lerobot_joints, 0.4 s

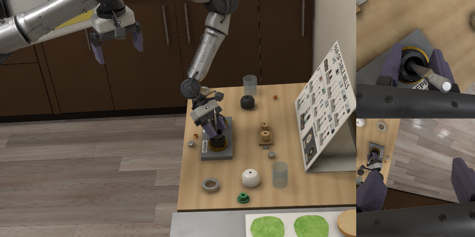R joints 94 8 -73 82 -88 108 -105, 524 34 1463, 0 0 -100, 0 -100 0, 94. L joints 22 63 -94 103 -30 -56 -55, 310 395 929, 68 17 -71, 25 -97 0, 38. Torso joints 637. Base. Camera 1762 -337 2127, -76 31 -57, 44 89 -11
{"right_j1.pos": 94.3, "right_j2.pos": 7.8, "right_j3.pos": -72.5, "right_j4.pos": 81.7, "right_j5.pos": -88.3, "right_j6.pos": 108.5, "right_j7.pos": -105.2, "right_grip.pos": 100, "left_j1.pos": 22.0, "left_j2.pos": 62.6, "left_j3.pos": -94.0, "left_j4.pos": 102.9, "left_j5.pos": -30.2, "left_j6.pos": -56.1, "left_j7.pos": -54.8, "left_grip.pos": 41, "t1.pos": 636.9, "forward.pos": 0.0, "left.pos": 0.0, "turn_left.pos": 0.0}

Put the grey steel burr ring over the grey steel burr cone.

{"right_j1.pos": 94.2, "right_j2.pos": 7.8, "right_j3.pos": -72.5, "right_j4.pos": 81.7, "right_j5.pos": -88.3, "right_j6.pos": 108.4, "right_j7.pos": -105.2, "right_grip.pos": 100, "left_j1.pos": 21.4, "left_j2.pos": 61.4, "left_j3.pos": -93.9, "left_j4.pos": 100.9, "left_j5.pos": -30.8, "left_j6.pos": -55.6, "left_j7.pos": -54.0, "left_grip.pos": 30, "t1.pos": 636.8, "forward.pos": 0.1, "left.pos": 0.0, "turn_left.pos": 0.0}
